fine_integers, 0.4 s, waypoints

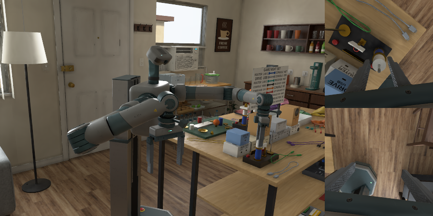R 285 -545 233, 0 0 -100, -63 -78 0, 128. L 681 114 143, 0 0 -100, 16 -99 0, 48. Base. Camera 535 -1494 712, -26 93 -24, 96 28 3
28507,-54462,23318,29581,-10476,37,12800,68082,11354,14311,-31293,-2571,43,4796,0,0,0

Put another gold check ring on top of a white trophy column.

28502,-54480,23309,29567,-10470,42,12800,67380,12527,22129,-31263,-2712,52,4796,-4,11,3
